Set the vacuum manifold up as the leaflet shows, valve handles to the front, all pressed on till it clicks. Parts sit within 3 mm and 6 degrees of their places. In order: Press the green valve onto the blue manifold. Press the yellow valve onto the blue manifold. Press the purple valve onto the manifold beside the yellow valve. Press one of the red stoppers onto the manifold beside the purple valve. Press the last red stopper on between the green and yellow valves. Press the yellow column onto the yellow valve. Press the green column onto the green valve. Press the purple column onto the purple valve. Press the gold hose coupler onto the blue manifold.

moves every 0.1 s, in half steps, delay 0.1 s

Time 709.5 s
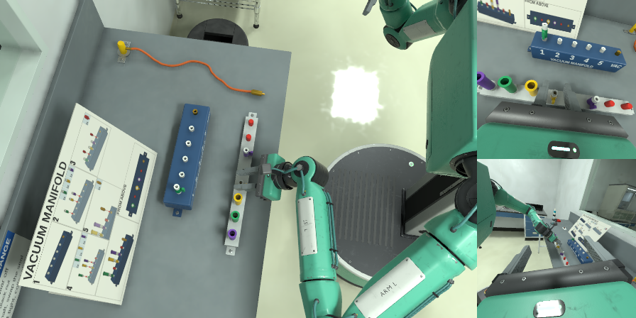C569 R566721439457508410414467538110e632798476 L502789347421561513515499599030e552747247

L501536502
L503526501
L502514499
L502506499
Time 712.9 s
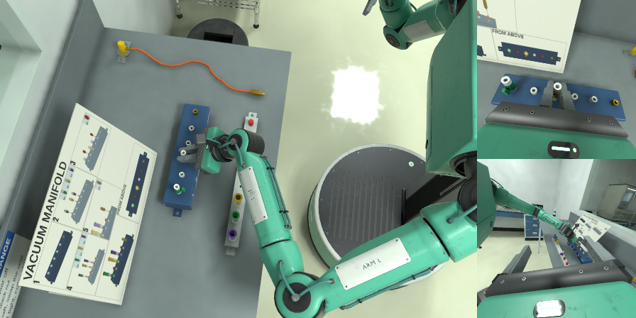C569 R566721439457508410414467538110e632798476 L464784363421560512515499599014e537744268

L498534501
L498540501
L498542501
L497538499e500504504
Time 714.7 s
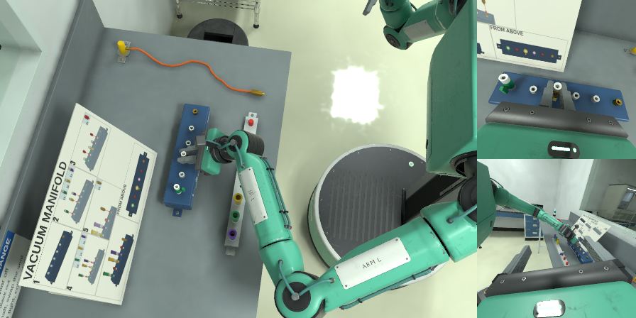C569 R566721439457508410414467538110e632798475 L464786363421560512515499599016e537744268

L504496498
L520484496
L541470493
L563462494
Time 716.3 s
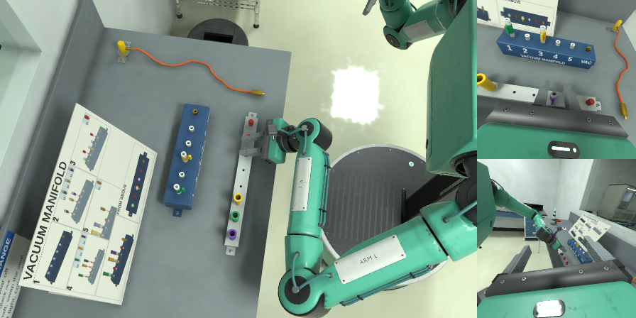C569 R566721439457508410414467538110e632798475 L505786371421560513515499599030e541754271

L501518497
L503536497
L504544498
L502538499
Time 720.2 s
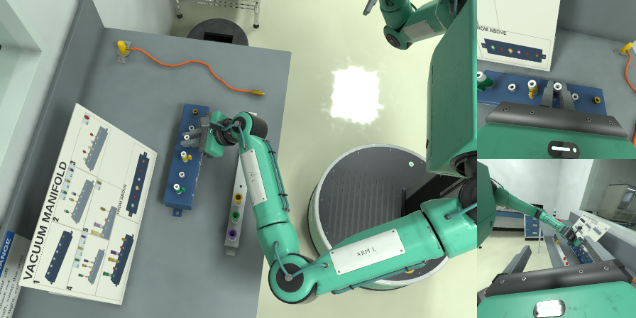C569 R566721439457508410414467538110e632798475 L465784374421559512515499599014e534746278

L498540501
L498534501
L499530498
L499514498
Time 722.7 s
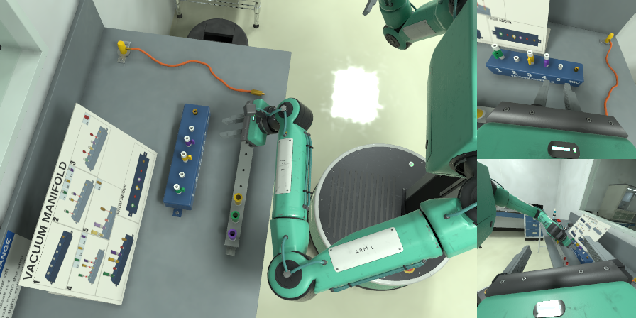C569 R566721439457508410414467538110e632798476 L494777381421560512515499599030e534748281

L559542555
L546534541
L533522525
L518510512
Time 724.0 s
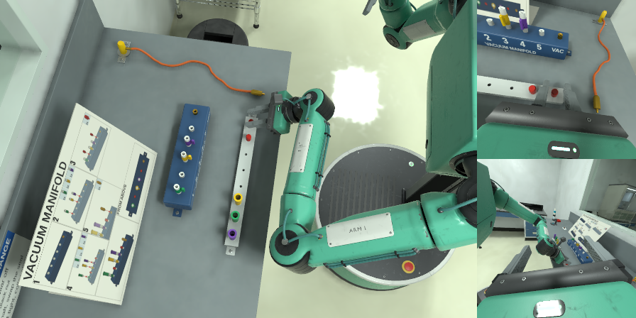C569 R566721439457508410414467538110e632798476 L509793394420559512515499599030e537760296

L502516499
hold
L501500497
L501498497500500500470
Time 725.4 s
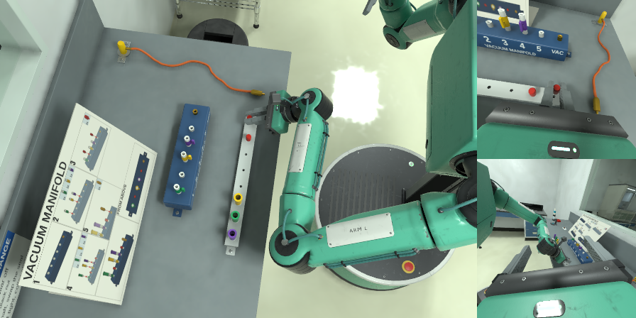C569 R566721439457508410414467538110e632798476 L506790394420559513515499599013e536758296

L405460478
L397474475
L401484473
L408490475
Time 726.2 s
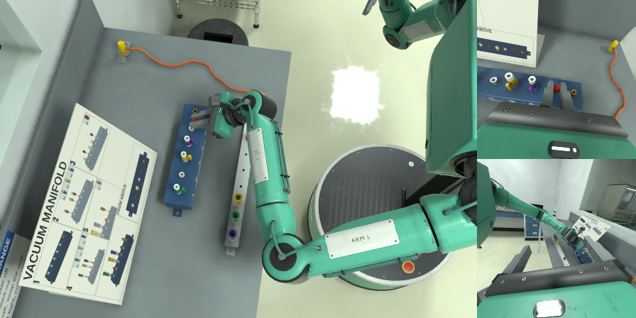C569 R566721439457508410414467538110e632798476 L470780386421560512515499599013e531746288

hold
hold
hold
hold
L502508499
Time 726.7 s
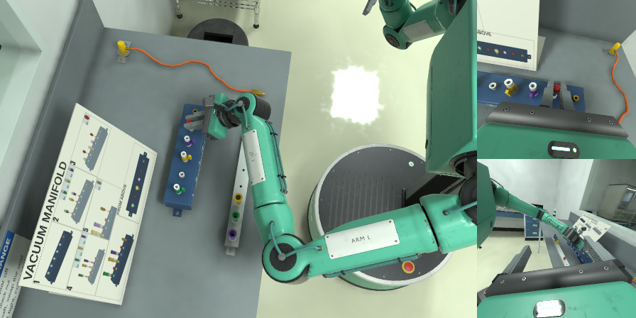C569 R566721439457508410414467538110e632798476 L467781385420559512515499599013e531745288

L502514499
L502518499
L502518499
L502522499
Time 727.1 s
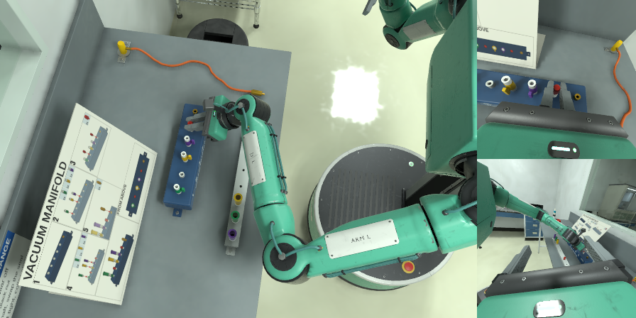C569 R566721439457508410414467538110e632798476 L467784385421559512515499599013e532747288

L502524499
L500524500
L499532498
L499534498
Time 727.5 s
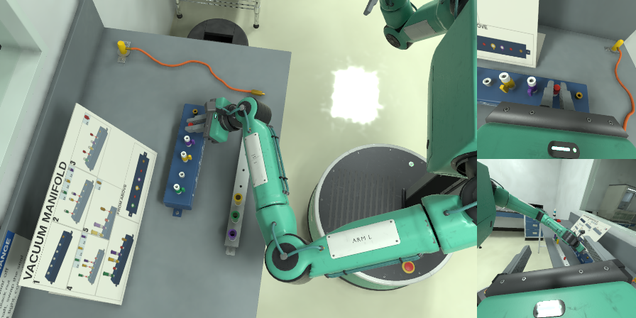C569 R566721439457508410414467538110e632798476 L467786385419558512514499599013e532748288

L499532498
L500514500
L502500499
L502496499
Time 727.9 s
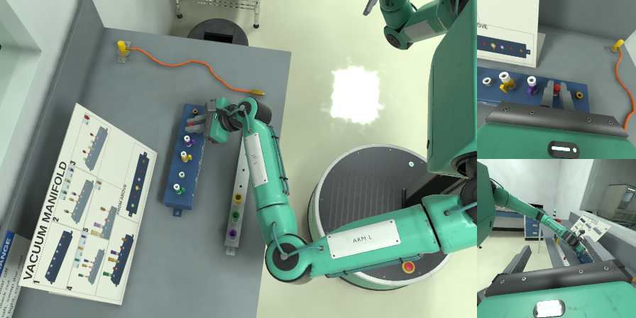C569 R566721439457508410414467538110e632798475 L467786385420558512514499599013e532749288

L502494499
hold
hold
hold
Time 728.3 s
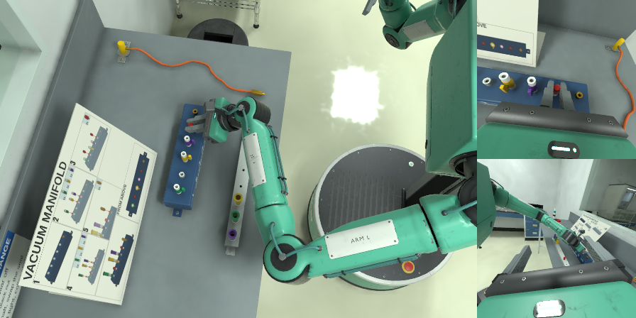C569 R566721439457508410414467538110e632798476 L467786385420559512515499599013e532748288

L502498499
L502502499499500498517
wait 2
L502500499500500500500
L506498498
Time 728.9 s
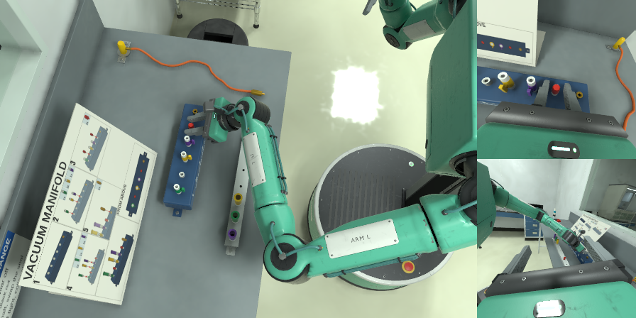C569 R566721439457508410414467538110e632798476 L467786386421560512515499599030e532748288

L524486494
L549474492
L577476491
L597486488
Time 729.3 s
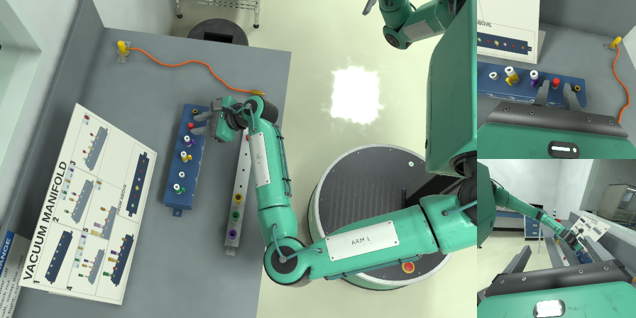C569 R566721439457508410414467538110e632798476 L474783385421560512515499599030e532748287

L607500490
L607508490
L597516493499500498500
L582518493
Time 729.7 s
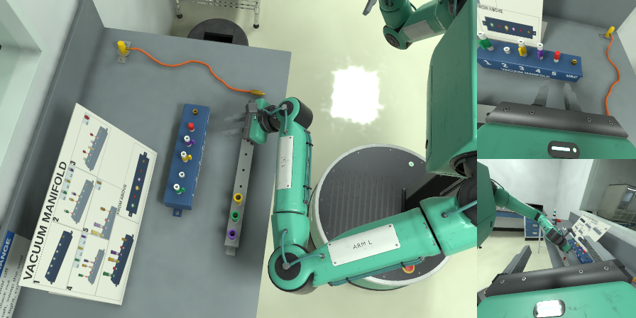C569 R566721439457508410414467538110e632798476 L496784383421560513515499599030e535752283

L561518495
L542514497
L521506498
hold
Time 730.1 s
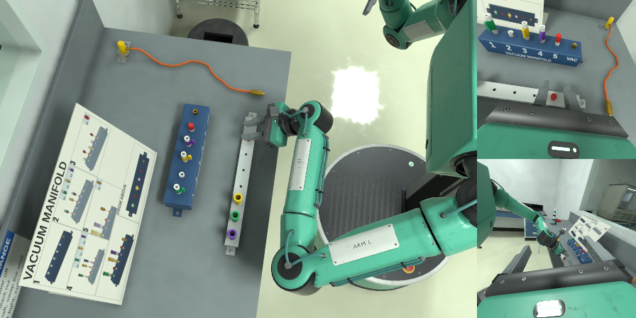C569 R566721439457508410414467538110e632798476 L507787382421560512515499599030e537756284

hold
L504518498
L504536498
L504542498
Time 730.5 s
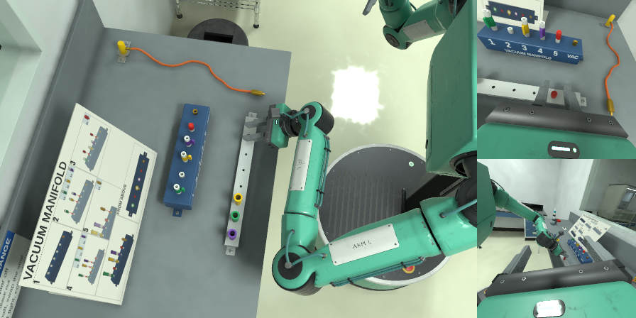C569 R566721439457508410414467538110e632798476 L508790382421561512515499599030e538757284

L501534497
L502526499
L502516499
L502508499
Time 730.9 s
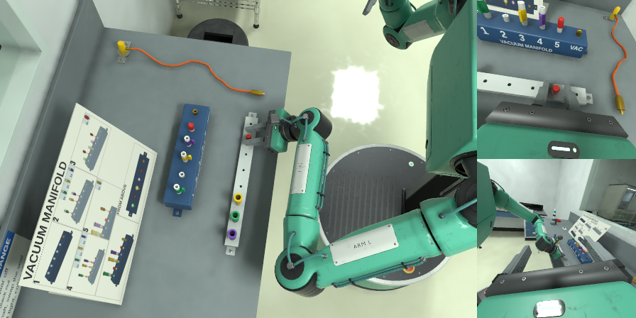C569 R566721439457508410414467538110e632798476 L508796382421560512515499599030e540760284

hold
hold
L501498497500500500470
hold
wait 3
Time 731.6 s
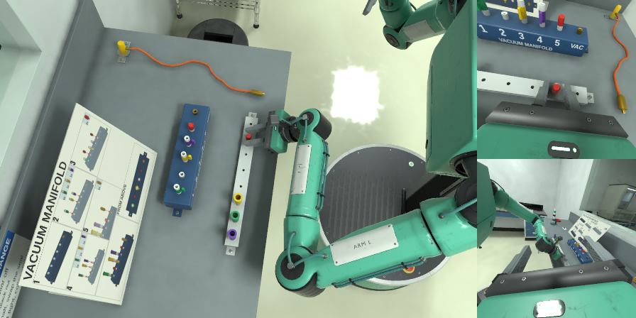C569 R566721439457508410414467538110e632798476 L508797382421561512515499599030e540760283

hold
hold
hold
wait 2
L499476498
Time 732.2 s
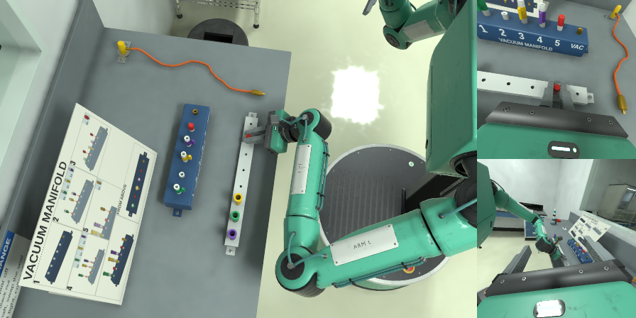C569 R566721439457508410414467538110e632798476 L508797382421561512515499599013e540760283

L493452494
L472436480e482458479
L446438462
L428450444
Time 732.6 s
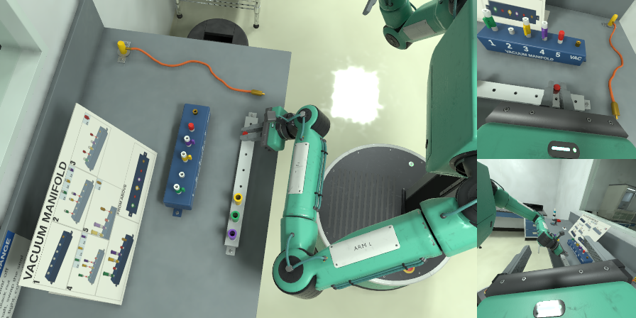C569 R566721439457508410414467538110e632798476 L503788380421560512515499599013e538756282

L422466431
L420476426
L422482425
L418488427
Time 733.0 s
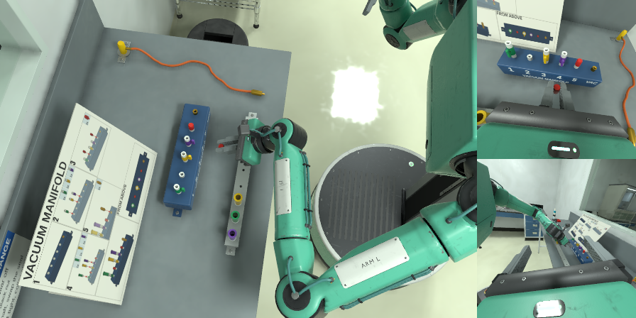C569 R566721439457508410414467538110e632798476 L487781366421561512515499599013e538747269

L418492431
L421496443
L427500458
L444504476
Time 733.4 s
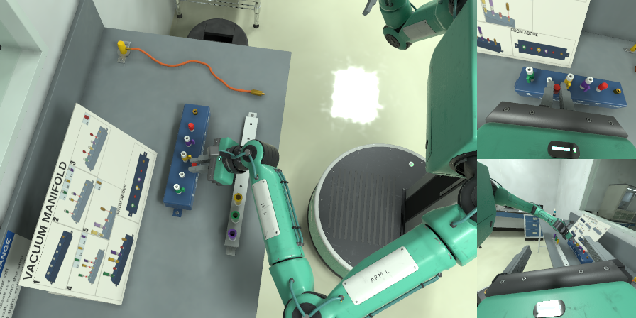C569 R566721439457508410414467538110e632798476 L470780353421561512515499599013e541741258

L463502490500498500500
L481500497
hold
hold
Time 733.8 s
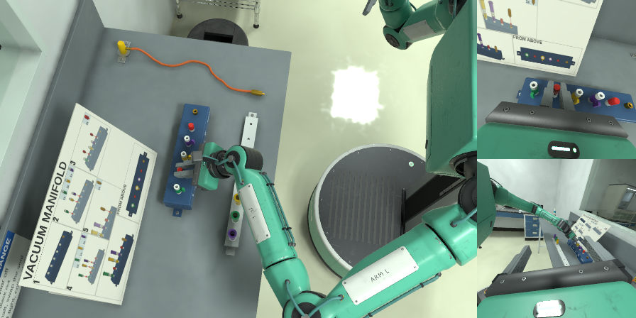C569 R566721439457508410414467538110e632798476 L462781351421561512514499599013e541740258

hold
hold
L501506502
L501512502
L501518502500502500500
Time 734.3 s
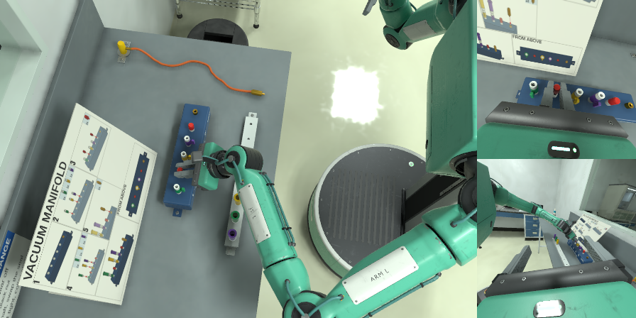C569 R566721439457508410414467538110e632798476 L463782351421561512514499599013e541740259

L502518499
L502522499
L500526500
L500524500
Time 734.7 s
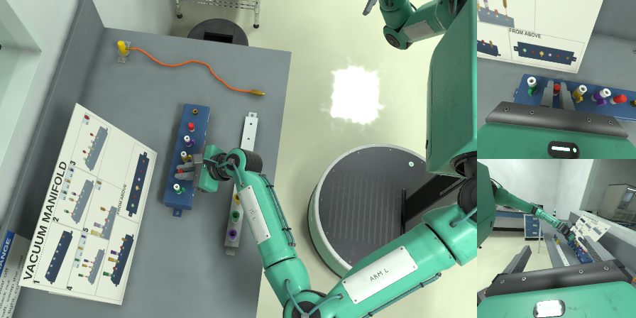C569 R566721439457508410414467538110e632798476 L463786351421560512515499599013e541742259

L498532501
hold
L497530499
L499514498
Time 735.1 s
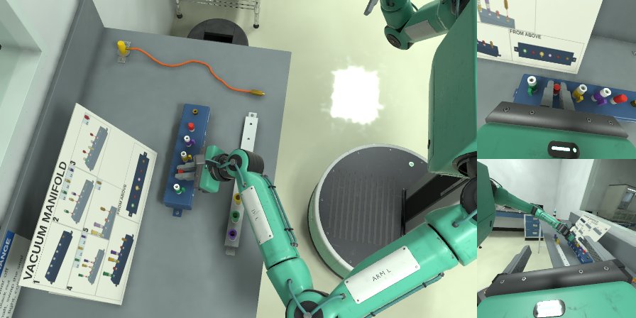C569 R566721439457508410414467538110e632798475 L463786351420559512515499599013e541743259

L500500500
L500496500
hold
hold
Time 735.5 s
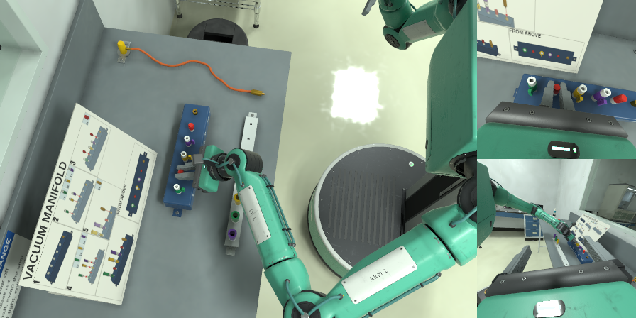C569 R565721439457508410414467538110e632798476 L463786351421561512515499599013e541742259

hold
hold
L500498500
L500502500500500500517
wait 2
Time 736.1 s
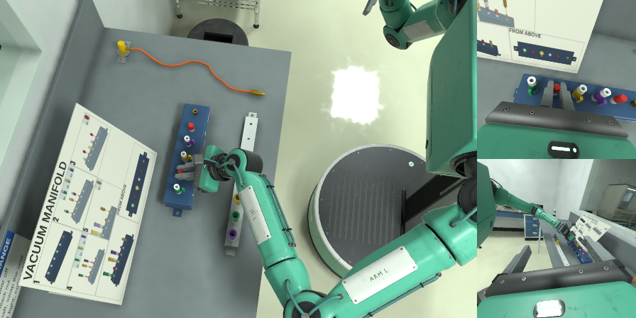C569 R566721439457508410414467538110e632798476 L463786351421560512515499599017e541742259

hold
L506494499
L525484493
L546472486
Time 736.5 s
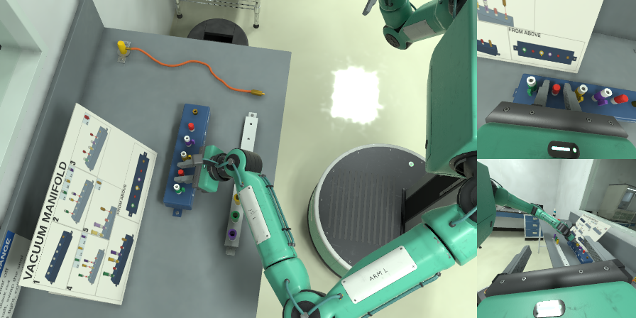C569 R566721439457508410414467538110e632798476 L463786351421561512515499599030e541742259

L574468474
L591472463
L600482454
L597492451
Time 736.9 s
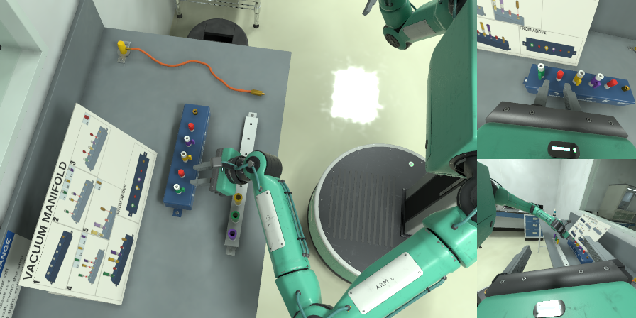C569 R566721439457508410414467538110e632798476 L476781347421561512515499599030e546741251

L588502453
L576506460
L559510470
L540508481
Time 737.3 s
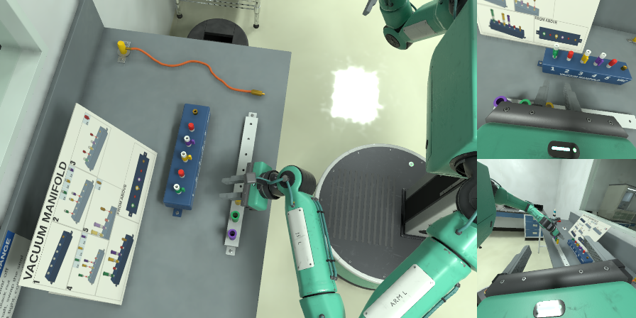C569 R566721439457508410414467538110e632798476 L494780337421560512515499599030e555740240

L520506491
hold
hold
hold
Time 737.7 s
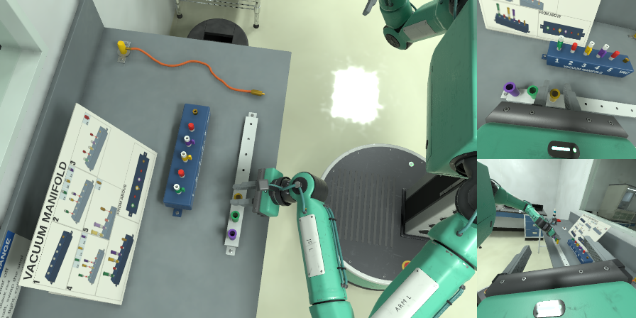C569 R566721439457508410414467538110e632798476 L500782335421561512515499599030e558740237

L502514499e497500503
L502532499
L502548499
L502552499
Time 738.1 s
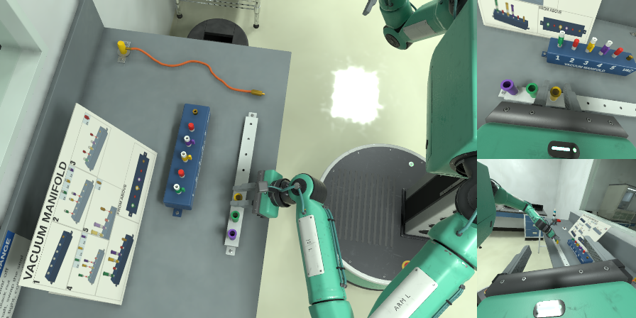C569 R566721439457508410414467538110e632798476 L500786335421561512515499599030e558740237

L503544501
L503534501
L503522501
L502514499
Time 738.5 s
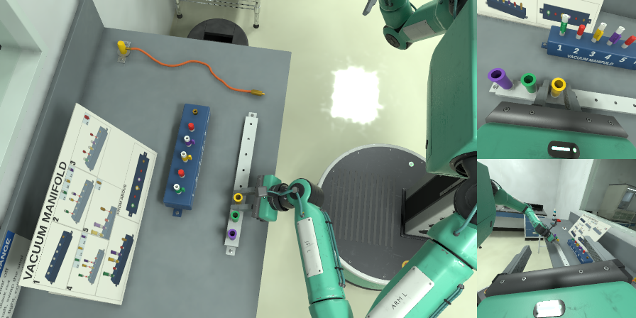C569 R566721439457508410414467538110e632798476 L500795335421561512515499599030e559745238

hold
L502502499
hold
L503500501500500500470
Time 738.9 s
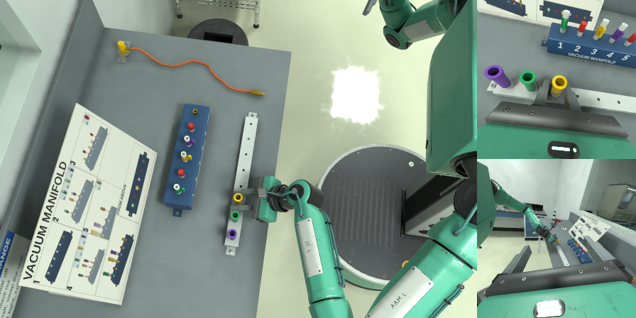C569 R566721439457508410414467538110e632798476 L500797335421561512515499599030e559746239

hold
hold
L502498499
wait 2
L500478500
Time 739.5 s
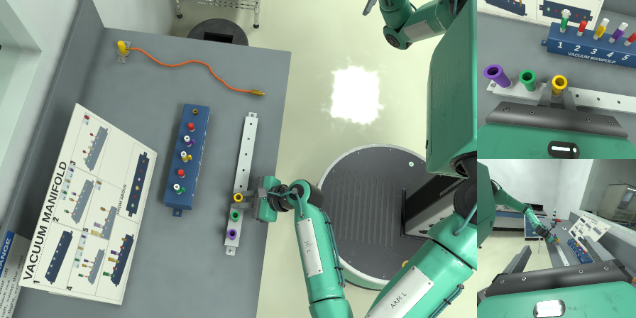C569 R566721439457508410414467538110e632798476 L500797335421561512515499599018e559746239

L494458501
L475438509
L453428518
L438430529
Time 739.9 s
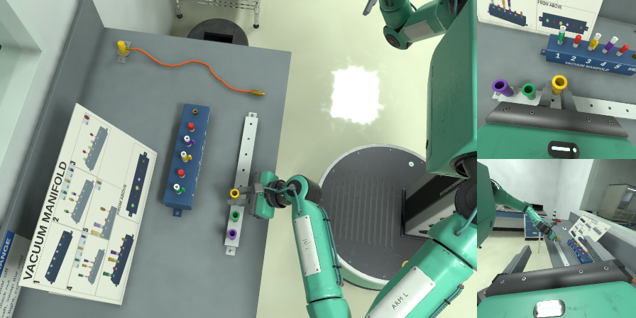C569 R566721439457508410414467538110e632798476 L496788336421561512515499599018e558743239

L431438537
L429446548
L431454556
L432464564
